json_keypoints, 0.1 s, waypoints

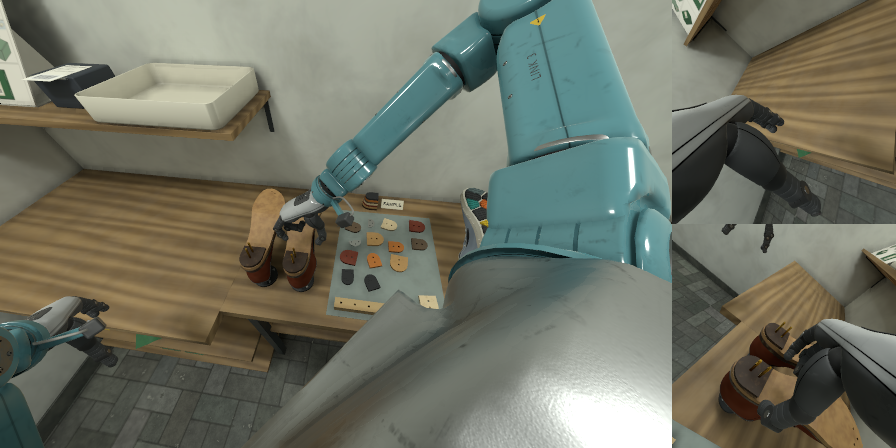R 397 -205 206, -5 6 -100, 78 63 0, 43, tips 15 7 120, 15 86 120, 6 43 74. L 483 184 186, 0 0 -100, -100 0 0, 96, tips 15 12 123, 21 -106 124, 4 -106 125. Base. Head -42 49. Camera 109 -52 628, 48 -44 -76, -67 -74 0
{"right": {"points": [402.7, -212.0, 326.1, 372.8, -224.8, 206.4, 421.3, -185.3, 206.4], "thumb": [15.1, 7.1, 120.2], "index": [15.4, 85.9, 120.4], "middle": [6.2, 43.4, 73.7]}, "left": {"points": [482.7, 184.1, 306.2, 424.7, 184.0, 186.3, 540.7, 184.0, 186.2], "thumb": [15.1, 12.0, 123.1], "index": [21.2, -105.7, 124.2], "middle": [4.1, -106.2, 125.3]}, "base": [0.0, 0.0, 0.000], "head": [-0.739, 0.859]}

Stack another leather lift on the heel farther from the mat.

{"right": {"points": [375.6, -261.4, 325.1, 348.0, -272.7, 205.5, 391.3, -236.4, 205.4], "thumb": [15.1, 9.1, 119.2], "index": [15.4, 83.9, 120.4], "middle": [6.2, 43.4, 74.7]}, "left": {"points": [481.9, 183.4, 305.9, 423.9, 183.4, 185.9, 539.9, 183.5, 185.9]}, "base": [0.0, 0.1, 0.000], "head": [-0.737, 0.859]}
